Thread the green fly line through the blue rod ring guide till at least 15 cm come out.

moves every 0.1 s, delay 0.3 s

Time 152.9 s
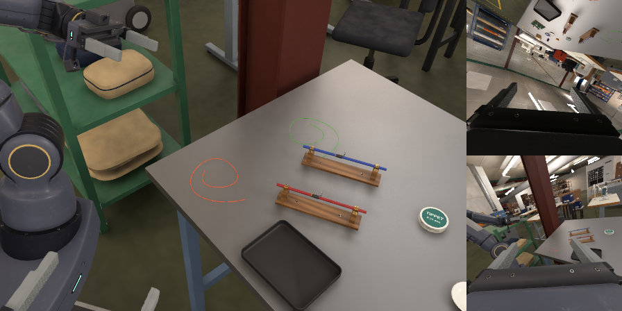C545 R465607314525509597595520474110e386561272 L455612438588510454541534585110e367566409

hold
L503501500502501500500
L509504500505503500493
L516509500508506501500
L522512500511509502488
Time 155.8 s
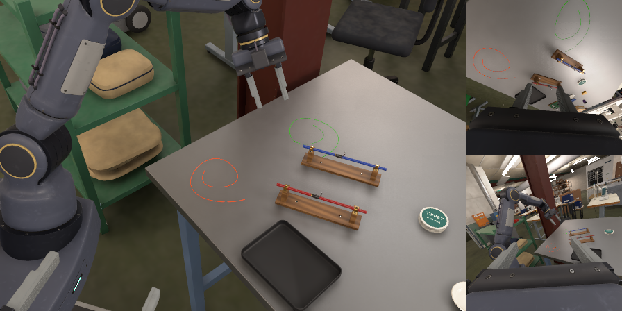C545 R465607314525509597595520474110e386561272 L526649444531587461595471510050e450570420

L529513505516511501500
L530513505516512501495
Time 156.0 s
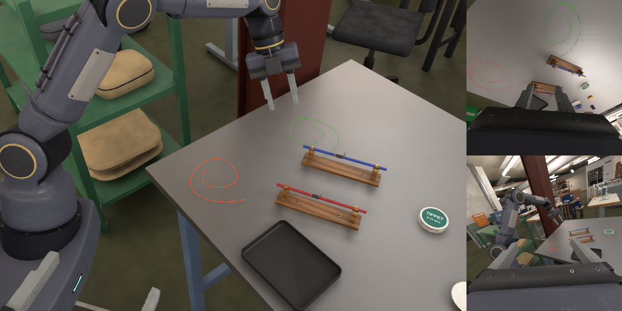C545 R466607314525509597595520474110e386561272 L532652445527591469596472499044e456574418

L530513505515511501500e527526488
L530513506515511501495e527529489
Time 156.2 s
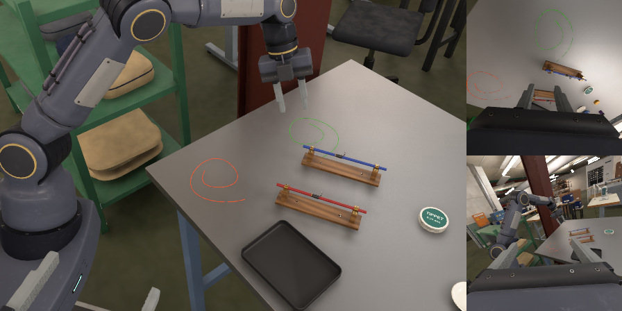C545 R465607314525509597595520474110e386561272 L538655446523594477596473488040e462578416

L529513505515511501500
L528514506516511501496
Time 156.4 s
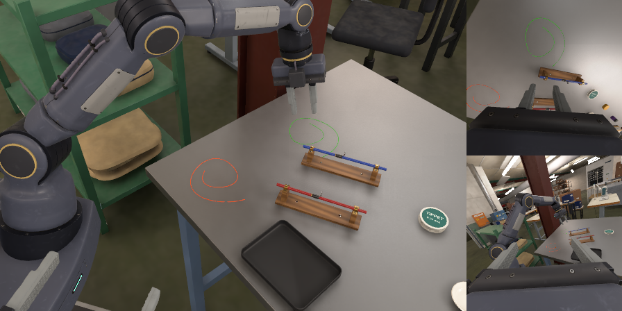C545 R465607314525509597595520474110e386561272 L545658447521597486594476477035e467583414

L526514505515510501500
L523515504514510501497
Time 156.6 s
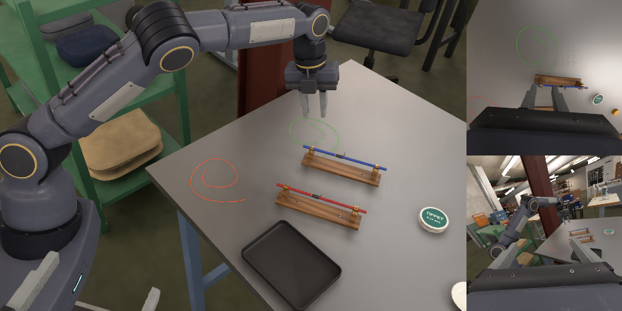C545 R466607314525509597595520474110e386561272 L551661448519598495592480467030e473589411

L519517504513509501500
L517519504513509500500
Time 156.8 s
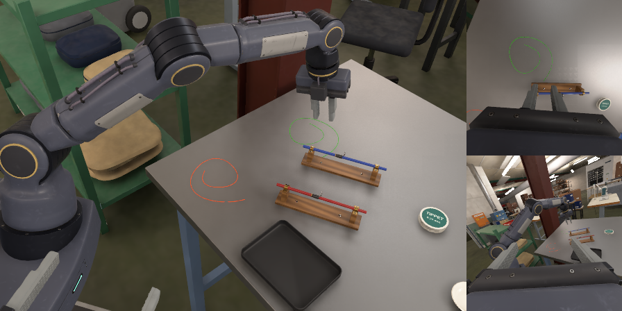C545 R465607314525509597595520474110e386561272 L557664450518598505590486458026e478595410

L513517503511508500500
L509513502508506500500
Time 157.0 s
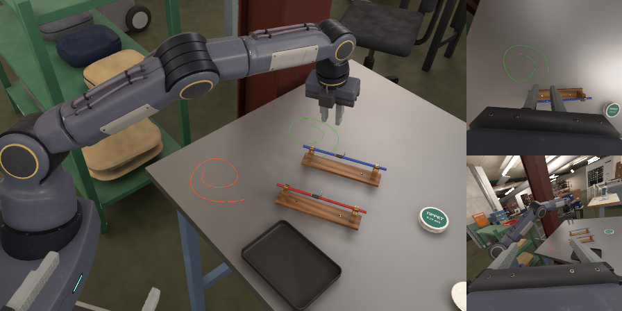C545 R465607314525509597595520474110e386561272 L562668450517598513586491451023e481601409

L505507501504503500500
L501503501502501500500
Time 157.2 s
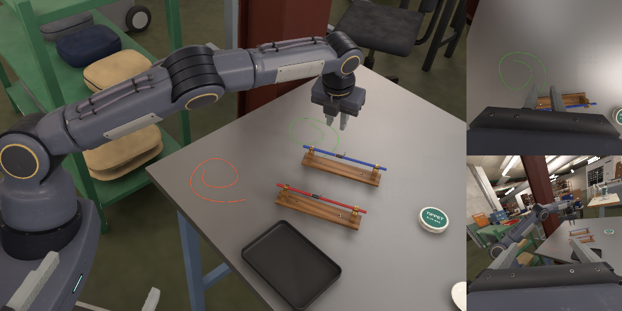C545 R465607314525509597595520474110e386561272 L566672451518596520583496445023e484606408

L499499500
hold
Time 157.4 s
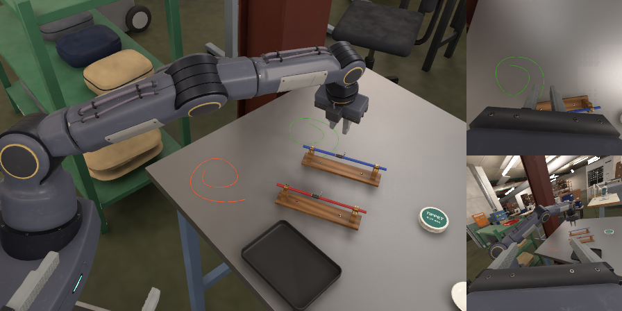C545 R465607314525509597595520474110e386561272 L567675452518595524581500442023e485609406

hold
hold
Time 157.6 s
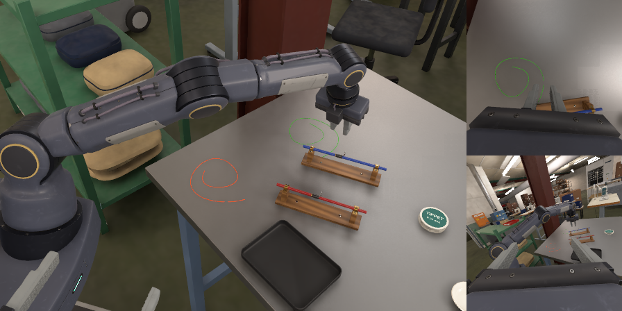C545 R465607314524509597595520474110e386561272 L568675452518595525581500441023e485610406

hold
L498498500
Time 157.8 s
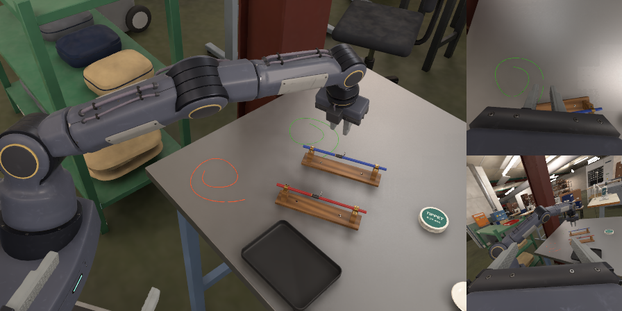C545 R465607314524509597595520474110e386561272 L568675452518595525581500441023e485610406

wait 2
L498499500
hold
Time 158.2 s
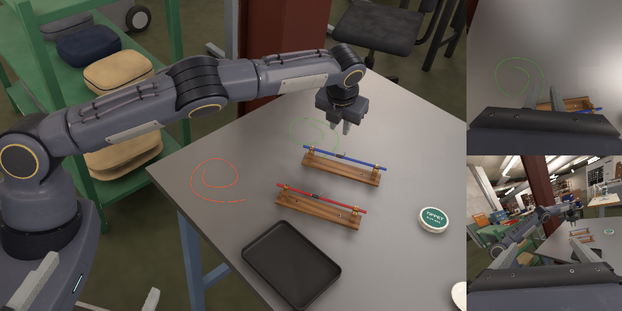C545 R465607314524509597595520474110e386561272 L568675452518595525581500441023e485610406

L498500500500501500492
L498507499500502500500
L498514499500504500500
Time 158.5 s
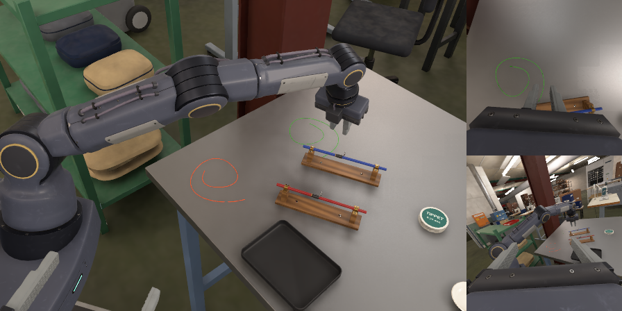C545 R465607314524509597595520474110e386561272 L567675452518595525581500441023e485610406

L498521499
L498524499
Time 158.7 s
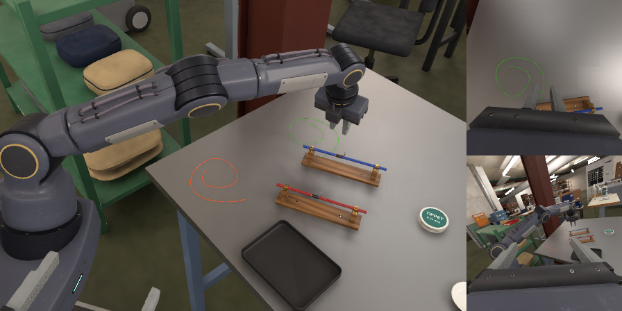C545 R465607314524509597595520474110e386561272 L567675452518595525581500441023e485609406

L499524500
L499520500
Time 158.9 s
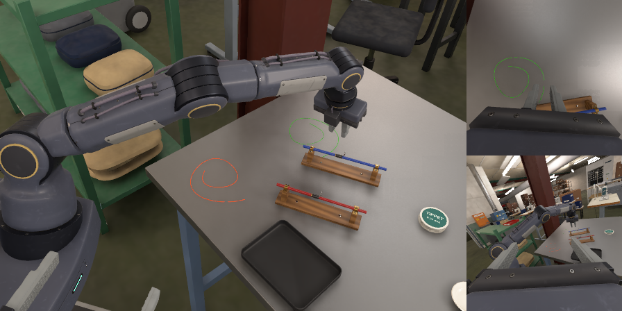C545 R465607314524509597595520474110e386561272 L567678452519595525579500439021e485610406

L499513500
L499508499
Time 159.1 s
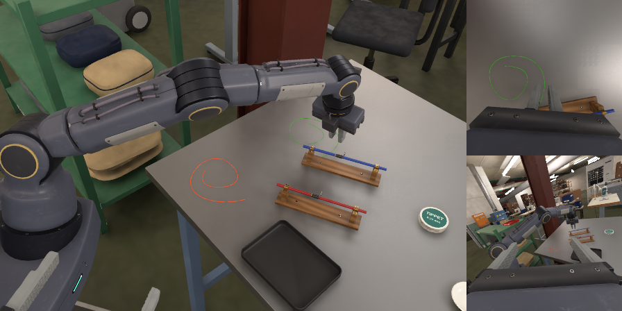C545 R465607314524509597595520474110e386561272 L567683452519595524578500438015e486611405

L499506500
L499505500
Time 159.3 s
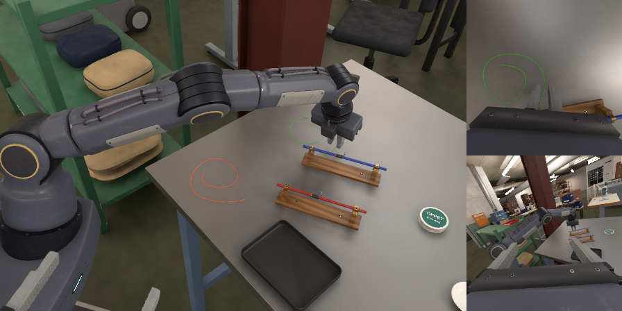C545 R466607314524509597595520474110e386561272 L567688452519595524578500438015e487613405

hold
hold
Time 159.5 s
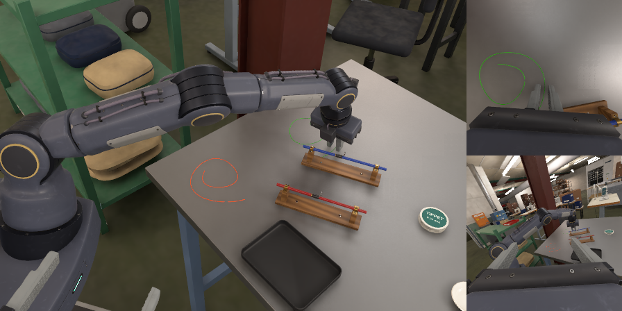C545 R465607314524509597595520474110e386561272 L567690452519595524578500438015e487614405

L499503500500500500485
hold
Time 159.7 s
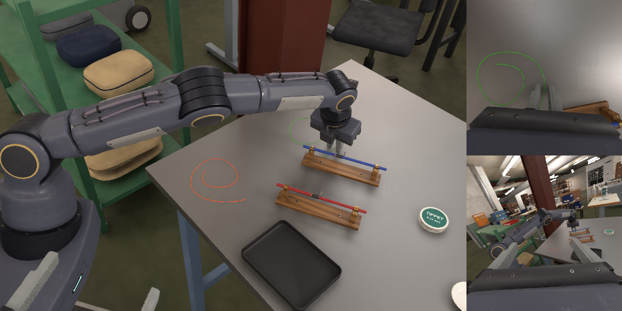C545 R465607314524509597595520474110e386561272 L567691452519595525578500438015e487615405

hold
hold
hold
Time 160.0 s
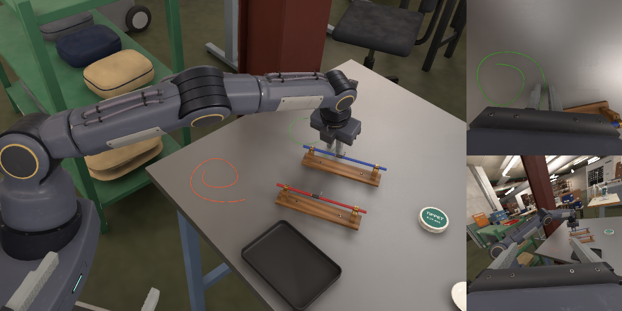C545 R465607314524509597595520474110e386561272 L567691452519595525578500438014e487615405

hold
hold
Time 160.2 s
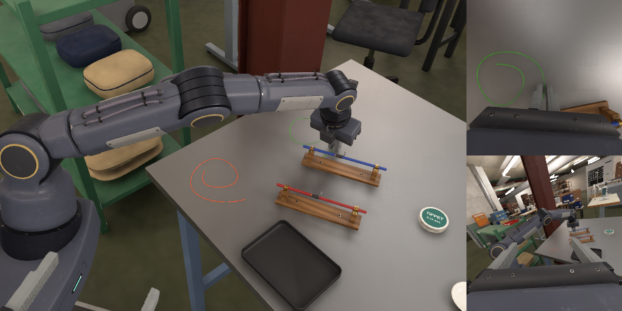C545 R465607314524509597595520474110e386561272 L567691451520595525578500438000e487615405

L498502501500502500500
L497501501500505500500
L496501501500510501500
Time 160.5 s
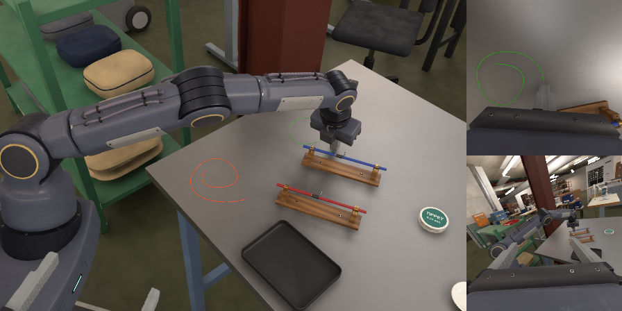C545 R465607314524509597595520474110e386561272 L567691451519595525578500438000e487615405

L494500501500515501500
L493500501500517500500
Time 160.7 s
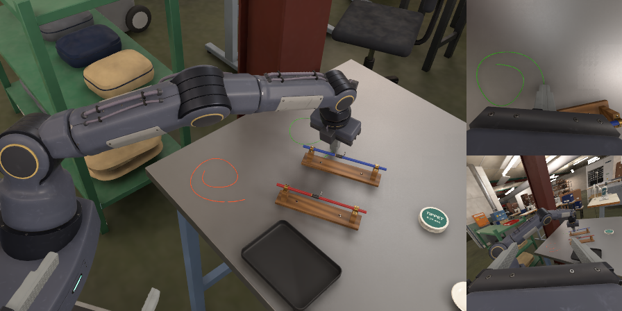C545 R465607314524509597595520474110e386561272 L567691451520595524577500436000e487614405

L492499501500518500500
L492499501500519501500
